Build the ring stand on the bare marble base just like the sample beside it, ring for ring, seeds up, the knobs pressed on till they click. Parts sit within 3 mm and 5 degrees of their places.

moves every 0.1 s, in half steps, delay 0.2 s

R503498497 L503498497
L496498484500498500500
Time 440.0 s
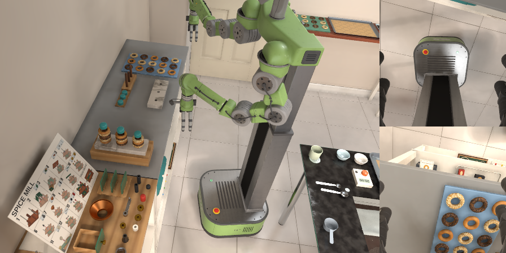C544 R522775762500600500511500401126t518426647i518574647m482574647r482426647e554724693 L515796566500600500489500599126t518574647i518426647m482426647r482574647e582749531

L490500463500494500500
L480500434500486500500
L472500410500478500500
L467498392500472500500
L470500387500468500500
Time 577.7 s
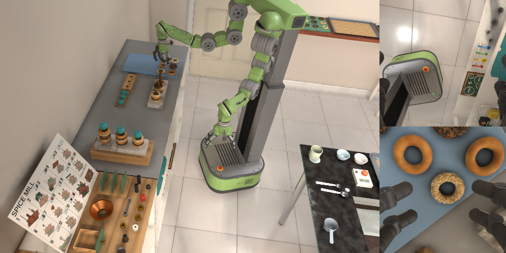C544 R472809721500600499566500425062t518461640i518539640m482539639r482461640e547762716 L562812539500600500400500497126t518574647i518426647m482426647r482574647e601767603

R502532547501504501500
R502516526
hold
hold
hold
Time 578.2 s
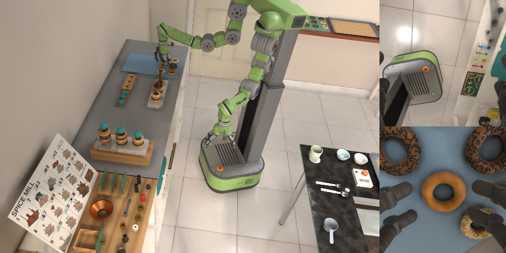C544 R472818734500600500564500423062t518461640i518539640m482539639r482461640e548766721 L562812539500600500400500497126t518574647i518426647m482426647r482574647e601767603

hold
hold
R501500499
hold
hold
R503498500
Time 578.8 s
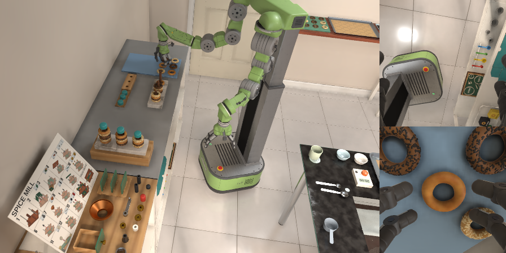C544 R472818734500600500564500423062t518461640i518539640m482539639r482461640e548766721 L562812539500600500400500497126t518574647i518426647m482426647r482574647e601767603

hold
R503500500t500502498i500497496m500497496r500503496
R503514500t500506493i500495493m500495493r500505493
R503528500i500495493m500495493r500505493
R503530500i500496495m500496495r500504495
R501522499t500501498i500495497m500495497r500505497
R501516499m500495499
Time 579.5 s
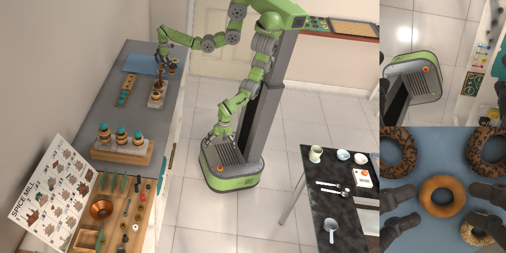C544 R473822733500600500564500423051t518467633i518533633m482533632r482467633e548767721 L562812539500600500400500497126t518574647i518426647m482426647r482574647e601767603

R503510500t500502498i500496499r500504499
R503504500t500503499i500498500m500495500r500502500
Rt500504499i500500501m500499500r500500501
Rt500499501r500501500
Rt500501501i500496499m500496499r500504499
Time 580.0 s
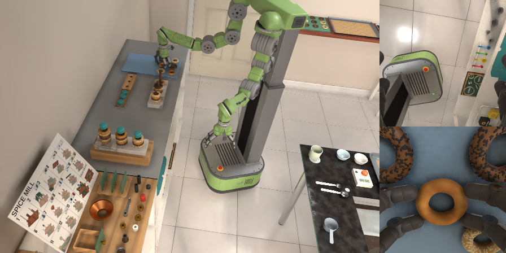C544 R473825733499600500564500423044t518469631i518529630m482528631r482471631e549769721 L562812539500600500400500497126t518574647i518426647m482426647r482574647e601767603

Rt500503499i500492497m500492497r500508497
R503500500t500505498i500490496m500490496r500510497
R501484499t500505498i500491497m500492497
R503462492500498500500
R500438470500496500500
R500424446500494500500
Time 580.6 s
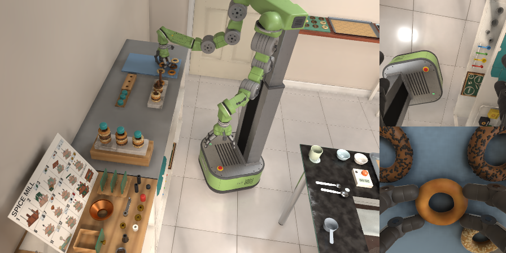C544 R473823733500600500564500423042t518470631i518527630m482526630r482471630e549769721 L562812539500600500400500497126t518574647i518426647m482426647r482574647e601767603

R498422423500492500500r500506497
R498426409499490499500m500497500r500504499
R497430402499488499500
R499434401499488499500m500500501r500501501
R499442398500488500500
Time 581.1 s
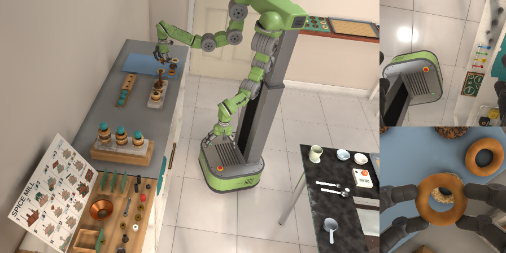C544 R472805716500600500569500427044t518468632i518528631m482521629r482477628e548763716 L562812539500600500400500497126t518574647i518426647m482426647r482574647e601767603

R499452395500488500500
R497470389499488499500
R497484387499490499500
R497494384499490499500
R498498382499490501500
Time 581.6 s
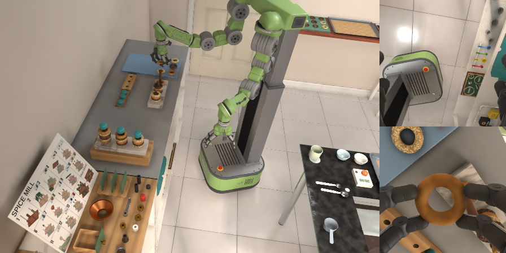C544 R471793688500600500576500435044t518469632i518528631m482521629r482476629e544755706 L562812539500600500400500497126t518574647i518426647m482426647r482574647e601767603

R498502385499490501500
R499506392499492501500
R500512416499494501500
R500518443
R501514475
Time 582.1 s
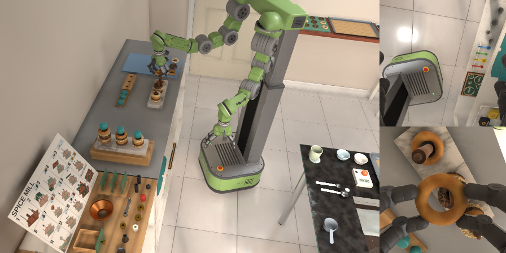C544 R471794659500600501581500441044t518469632i518528631m482521629r482476629e538753692 L562812539500600500400500497126t518574647i518426647m482426647r482574647e601767603

R502504493
hold
hold
Rt500506497i500490496m500501501
hold
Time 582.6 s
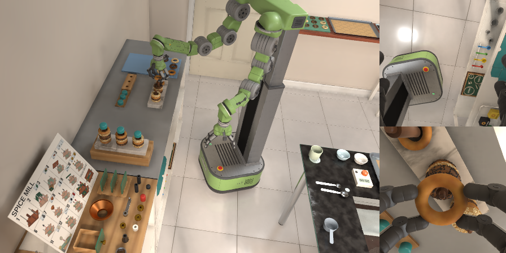C544 R471796654500600500582500442044t518469632i518528631m482521629r482476629e537754689 L562812539500600500400500497126t518574647i518426647m482426647r482574647e601767603

R501498504
R500498506
hold
hold
hold
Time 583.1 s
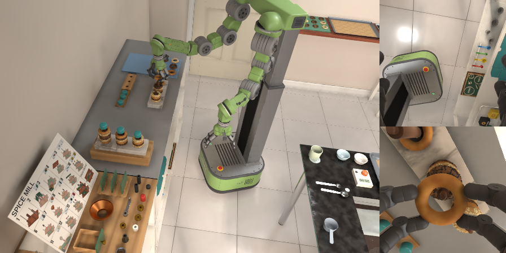C544 R470796654500600500581500442044t518469631i518528631m482522630r482476629e537754689 L562812539500600500400500497126t518574647i518426647m482426647r482574647e601767603

R502500496506500495500
R500502492515500489500
R499510493521500484500i500490495r500500501
R499518496525500483500
R500526500525500483500
R501530501522500485500
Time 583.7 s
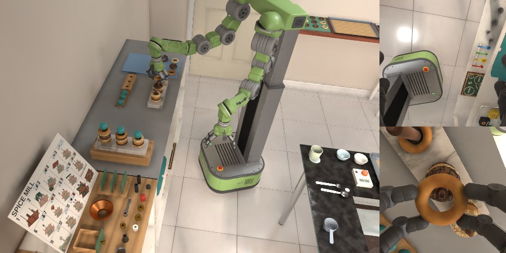C544 R470797653506599509581500442044t518468631i518528631m482522630r482476629e533749685 L562812539500600500400500497126t518574647i518426647m482426647r482574647e601767603

R503530503513500491500
R504526502506500495500
R503520503
R503514503
hold
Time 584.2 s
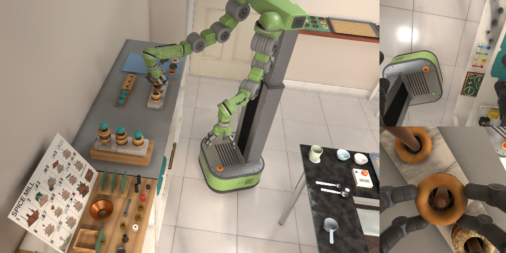C544 R470805653518595525581500442044t518468631i518528630m482522630r482476630e526742678 L562812539500600500400500497126t518574647i518426647m482426647r482574647e601767603

R503502503
hold
hold
R503500503t500505498i500493497
Rt500502499i500497499
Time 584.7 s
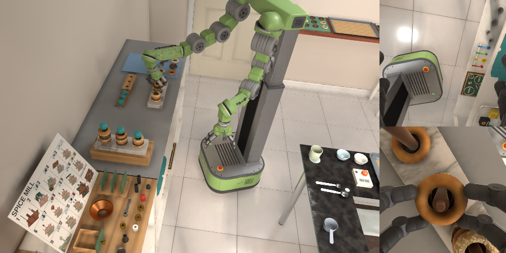C544 R471807653518595525581500442044t518468631i518528630m482522630r482476630e525743678 L562812539500600500400500497126t518574647i518426647m482426647r482574647e601767603

Rt500499501i500501500r500499500
Rt500499502i500501500m500502500r500498500
R501494504t500498504i500502500m500503500r500497500
R501486504i500503501m500504500r500496500
R503466503500502503500t500494509i500509509m500514509r500488509
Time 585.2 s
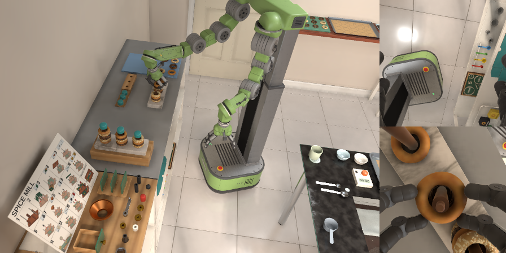C544 R471807653518595524581500442046t518467633i518529630m482523630r482475630e526744678 L562812539500600500400500497126t518574647i518426647m482426647r482574647e601767603

R502448509498504504500t500493508i500508509m500514510r500488510
R504438534496508504500t500496504
R504440567494512505500t500500498
R504460599491516508500t500501498
R505482618491518508500t500501498i500500501
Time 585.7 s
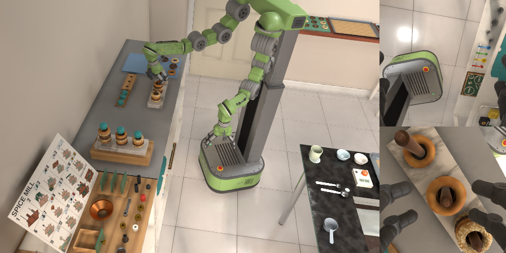C544 R471797657516596522579501439063t518460642i518539639m482538640r482461640e527741681 L562812539500600500400500497126t518574647i518426647m482426647r482574647e601767603

R504496626491520508500
R503500625491520511500
R503506622491522511500t500499500
R503516619491522511500
R502540609492520510500
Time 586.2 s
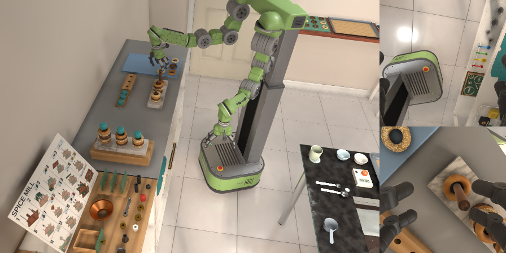C544 R471793686509599511568502427061t518462640i518539640m482539640r482461640e536747699 L562812539500600500400500497126t518574647i518426647m482426647r482574647e601767603

R504566594492518510500
R504586575494516508500
R504594561494514508500
R502580544495510507500
R503556530497506506500
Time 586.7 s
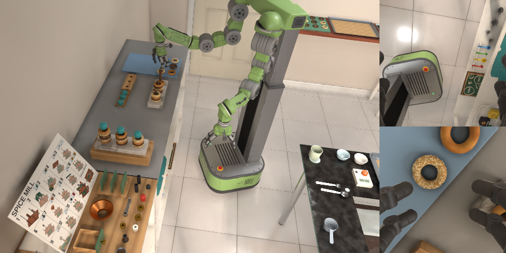C544 R471808709502600502555500416062t518461640i518539640m482539640r482461640e543761712 L562812539500600500400500497126t518574647i518426647m482426647r482574647e601767603

R501528516
R503510506500502500500
hold
hold
hold
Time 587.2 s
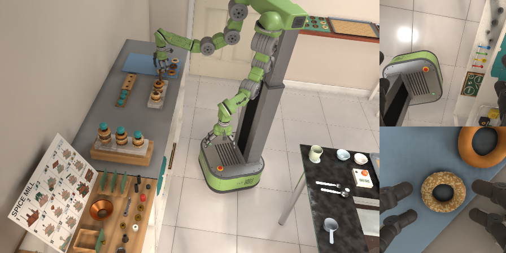C544 R471818715500600500551500414062t518461640i518539640m482539640r482461640e547768715 L562812539500600500400500497126t518574647i518426647m482426647r482574647e601767603

hold
R503498500
hold
hold
hold
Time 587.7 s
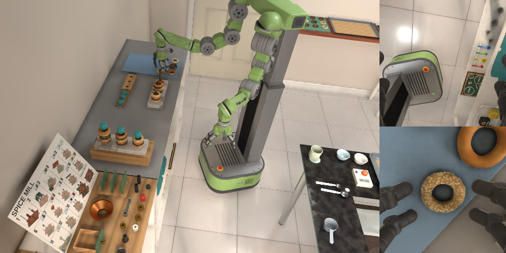C544 R471818715500600500551500414062t518461640i518539640m482539640r482461640e547768715 L562812539500600500400500497126t518574647i518426647m482426647r482574647e601767603

hold
R501514499t500504495i500495493m500495493r500505493
R501528499t500505493
R501530499t500504494i500496493m500496493r500504493
R501522501t500502497i500496496m500496496r500504496
R501516501i500496497m500496497r500505497
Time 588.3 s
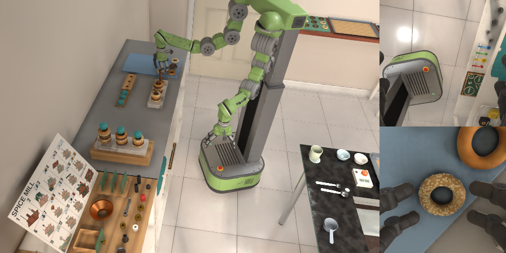C544 R471821714501600500551500414054t518465635i518534635m482534635r482466635e547769715 L562812539500600500400500497126t518574647i518426647m482426647r482574647e601767603

R501510501t500502499i500496499m500496499r500505499
R501504501t500503498i500496499m500496499r500505499
R503502500t500503498i500499500m500495500r500499500
Rt500504499i500501500m500495500r500499500
Rt500499501m500501500
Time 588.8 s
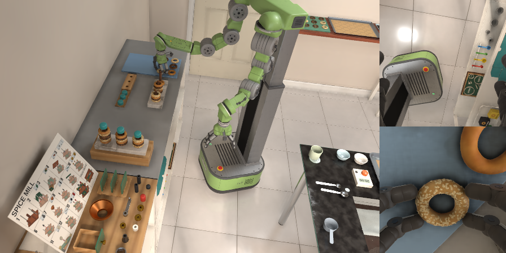C544 R470825714500600500551500414046t518468632i518530631m482529631r482471631e547770715 L562812539500600500400500497126t518574647i518426647m482426647r482574647e601767603

Rt500500501i500496499m500498499r500505499
R501498501t500503500i500492498m500494498r500509498
R501484501500498500500t500505499i500490497m500491497r500510497
R501466499500496500500t500505498
R501442489500490500500
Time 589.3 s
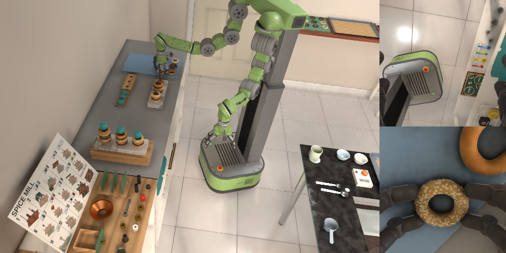C544 R471825714500600500551500414044t518469631i518529630m482527630r482471630e547771715 L562812539500600500400500497126t518574647i518426647m482426647r482574647e601767603

R502424479500486500500
R503412468500482500500
R505408458500478500500
R504412445500476500500
R504422434500474500500
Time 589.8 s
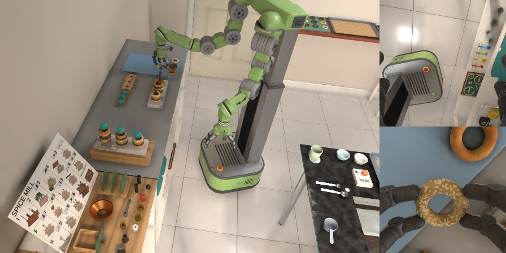C544 R471810710500600500559500419042t518470631i518528630m482526630r482472630e546765713 L562812539500600500400500497126t518574647i518426647m482426647r482574647e601767603

R504444418499474499500
R506466408499476499500
R504486404499478499500
R506494408500482500500
R505500425500488500500
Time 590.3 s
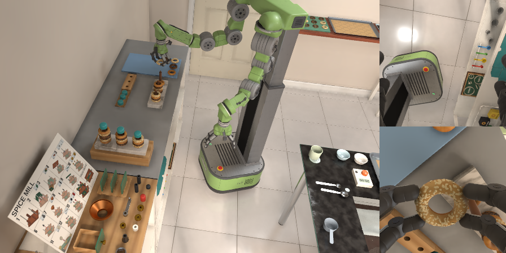C544 R472793692500600500575500434042t518470631i518528630m482526630r482472630e543756706 L562812539500600500400500497126t518574647i518426647m482426647r482574647e601767603

R505498449499492501500
R504498475
Re503476497
Re501476501
Re501478501
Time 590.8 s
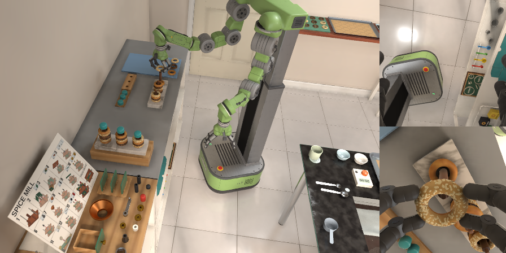C544 R472793675500600500582500442042t518470631i518528630m482526630r482472630e542755699 L562812539500600500400500497126t518574647i518426647m482426647r482574647e601767603

Re501480501
hold
R501502501
R503516500e504492502 Le499502499
R504536499
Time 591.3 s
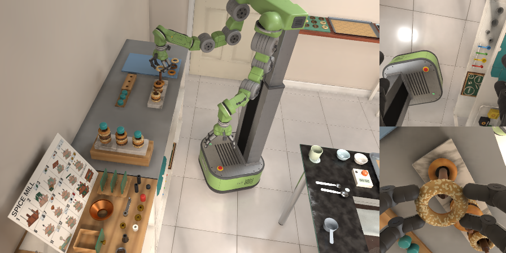C544 R472793675500600500582500442042t518470631i518528630m482526630r482472630e542754699 L562812539500600500400500497126t518574647i518426647m482426647r482574647e601767603

R504560499
R501578501500500500500
R501582501
R501574501
R503554503
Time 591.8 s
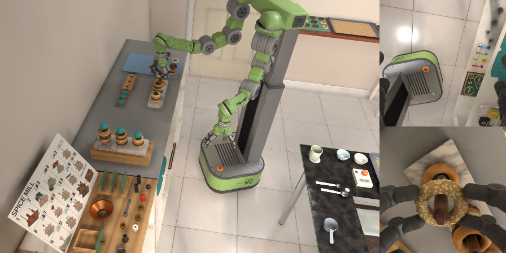C544 R473807675500600500582500442042t518470631i518528630m482526630r482472630e544758700 L562812539500600500400500497126t518574647i518426647m482426647r482574647e601767603

R503534503
R501516501
hold
hold
hold
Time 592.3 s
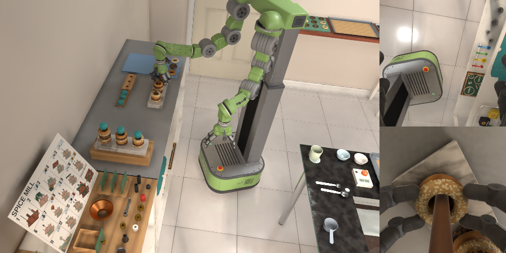C544 R473817675500600500582500442042t518470631i518528630m482526630r482472630e545764700 L562812539500600500400500497126t518574647i518426647m482426647r482574647e601767603

R503500503t500502499i500496499m500497499r500504499
R503502503t500500501i500499500m500499500r500501500
Rt500499500i500501500m500501500r500499500
R501498501t500498500i500502500m500502500r500499500
R501494501t500498500i500502500m500502500r500498500
R501488501t500497502i500502501m500503500r500497501
R501470501500502500500t500494506i500508509m500510508r500491509
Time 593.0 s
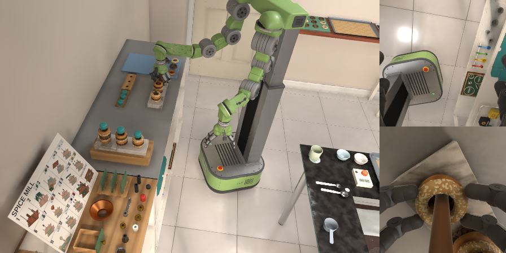C544 R473818675500600500582500442046t518468631i518530631m482527630r482470630e545764700 L562812539500600500400500497126t518574647i518426647m482426647r482574647e601767603

R503450503500504500500t500495507i500508509m500510509r500492509
R501422504500506500500
R502406511500508500500t500499503
R502408538500512500500t500499502m500501501
R504430570500514500500t501500500
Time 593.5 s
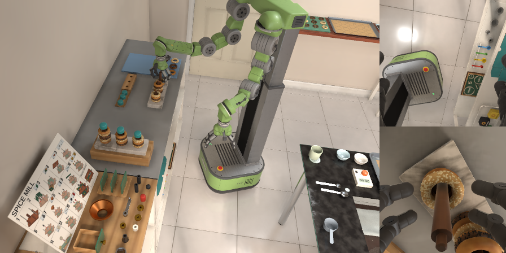C544 R473808675500600500580500440061t518462638i518539639m482538639r482461639e544760700 L562812539500600500400500497126t518574647i518426647m482426647r482574647e601767603

R506464595500514497500t500500499
R505492609500514497500t500499500
R505516612501516499500
R503528611500516500500
R505538606500516500500
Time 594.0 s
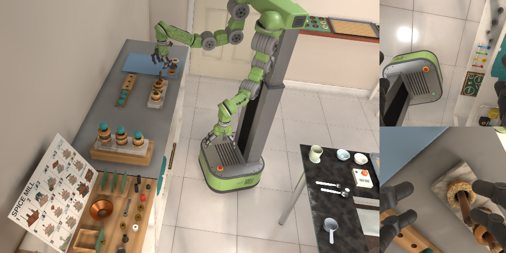C544 R473794692500600500573500432062t518462640i518539640m482539640r482461640e546754707 L562812539500600500400500497126t518574647i518426647m482426647r482574647e601767603

R507544605501516499500
R505544604503516500500
R505544604501516501500
R505544604501516501500
R507546602500514500500
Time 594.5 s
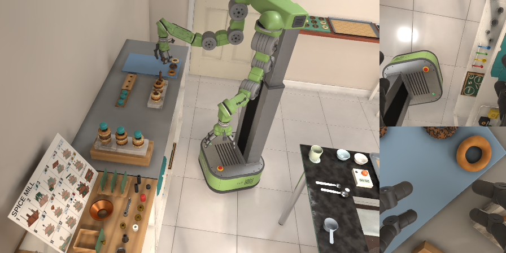C544 R474803720500600500563499422063t518461640i518539640m482539640r482461640e548760716 L562812539500600500400500497126t518574647i518426647m482426647r482574647e601767603

R505542601501512501500
R506540595501510501500
R504532578503508500500
R503524554
R503512527
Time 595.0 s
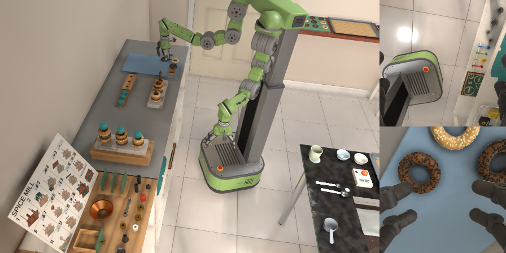C544 R474815745500600499553499415062t518461640i518539640m482539640r482461640e548764725 L562812539500600500400500497126t518574647i518426647m482426647r482574647e601767603

hold
hold
hold
hold
hold
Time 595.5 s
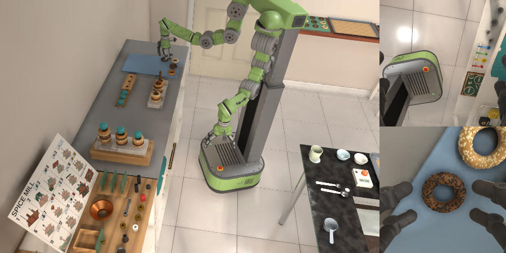C544 R475818753500600500551500414062t518461640i518539640m482539640r482461640e547764728 L562812539500600500400500497126t518574647i518426647m482426647r482574647e601767603

R501514499t500504495i500495493m500495493r500505493
R501526499t500506493
R501530499i500495493m500495493r500505493
R501522501t500502497i500496496m500495496r500505496
R503516500t500501498i500495498m500495498r500505498
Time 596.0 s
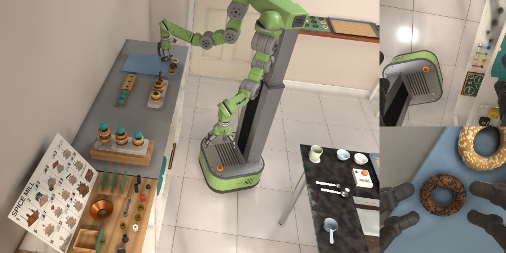C544 R475821752500600500551500414054t518465636i518534634m482535635r482465634e547765728 L562812539500600500400500497126t518574647i518426647m482426647r482574647e601767603

R503510500t500501498i500496499m500495499r500505499
Rt500502498i500495500m500495500r500505500
Rt500503499i500495500m500495500r500501500
Rt500504500i500501500m500500499
Rt500499501i500499500m500499500
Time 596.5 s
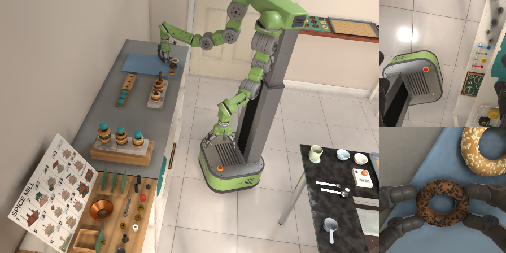C544 R475825752500600500551500414045t518468631i518529631m482528631r482471631e548767727 L562812539500600500400500497126t518574647i518426647m482426647r482574647e601767603

Rt500501500i500495498m500496498r500505498
R501498499t500503499i500491497m500491497r500509497
R502484496t500505498i500490496m500490496r500511496
R502466490499498501500m500492497r500510497
R500446470499494501500i500492498
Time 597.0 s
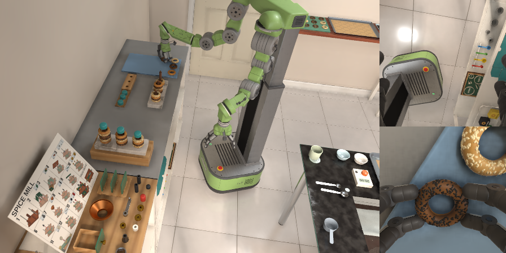C544 R475825752500600500551500414042t518469631i518527630m482526630r482471630e548767727 L562812539500600500400500497126t518574647i518426647m482426647r482574647e601767603

R500438443500490500500m500493498
R498438418500488500500
R499448404499486499500
R499452398499482499500i500492497
R498454397499482499500
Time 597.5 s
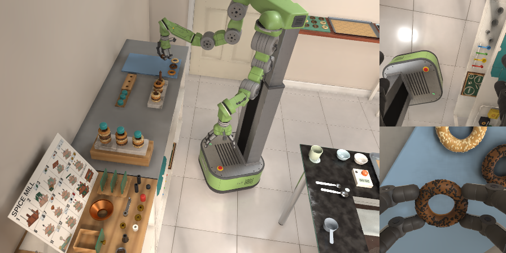C544 R474813742499600500556501417040t518470631i518526630m482525630r482472630e548764724 L562812539500600500400500497126t518574647i518426647m482426647r482574647e601767603

R498456397500482500500
R498456399500482500500
R499456398499480499500
R498456397499480499500
R498464394499482499500
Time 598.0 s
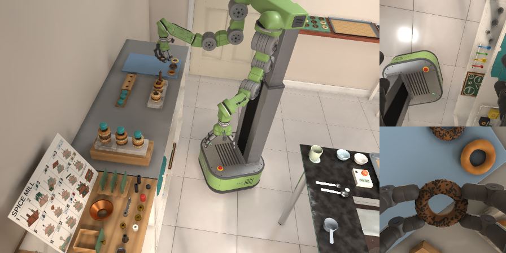C544 R474801715499600501569501427040t518470631i518526630m482525630r482472630e548759715 L562812539500600500400500497126t518574647i518426647m482426647r482574647e601767603

R498472394497484500500
R496484395499486501500
R498492399499488501500
R499498419499492499500
R501498442497494500500
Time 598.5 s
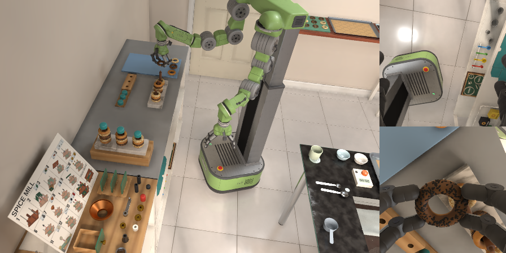C544 R473793688500600501579501439040t518470631i518526630m482525630r482472630e544754705 L562812539500600500400500497126t518574647i518426647m482426647r482574647e601767603

R501498472
hold
R503498503
hold
hold
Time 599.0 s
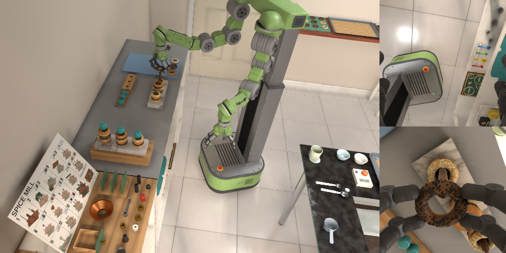C544 R472793675500600500582500442040t518470631i518526630m482525630r482472630e542754699 L562812539500600500400500497126t518574647i518426647m482426647r482574647e601767603

hold
R501524501e503504500 Le499502499
R504550502
R504578502
R503586500
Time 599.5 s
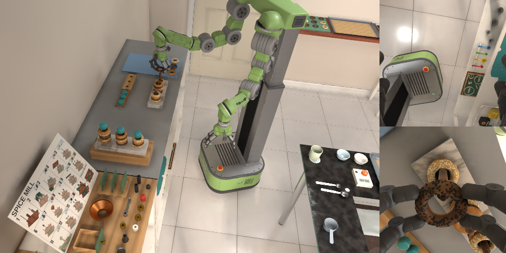C544 R473796675500600500582500442040t518470631i518526630m482525630r482472630e542754700 L562812539500600500400500497126t518574647i518426647m482426647r482574647e601767603

R501576501
R501552501
R501524501
hold
R503498503
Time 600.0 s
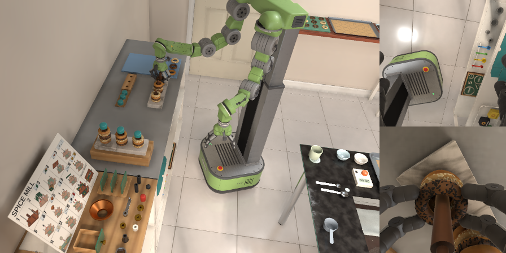C544 R473814675500600500582500442040t518470631i518526630m482525630r482472630e545763700 L562812539500600500400500497126t518574647i518426647m482426647r482574647e601767603

hold
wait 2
R501500501t500502499i500496499m500497499r500505499
R501502501t500501500i500499500m500499500r500501500
Rt500499500i500501500m500501500r500499500
R501498501t500498500i500501500m500501500r500498500
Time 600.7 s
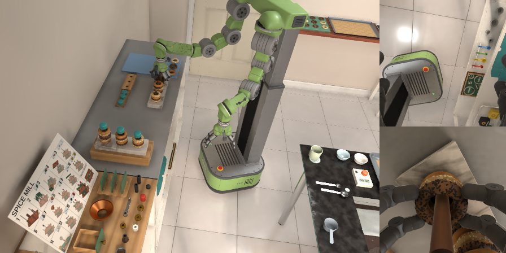C544 R473814675500600500582500442040t518470631i518526630m482526630r482472630e545763700 L562812539500600500400500497126t518574647i518426647m482426647r482574647e601767603

R501494501t500497500i500502500m500502500r500498500
R501488501t500497500i500503499m500503499r500498500
R501468501t500494506i500511507m500510507r500491508
R503446503t500495508i500511509m500511509r500492509
R505420509t500497507i500507508m500508508
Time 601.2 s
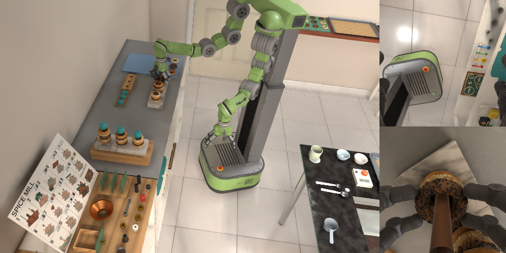C544 R473813675500600500582500442047t518467631i518529630m482528630r482469631e545763700 L562812539500600500400500497126t518574647i518426647m482426647r482574647e601767603

R509406522
R519426553t500499502
R532460585501500499500t500499500
R538502604t500500499
R536528608t500500499
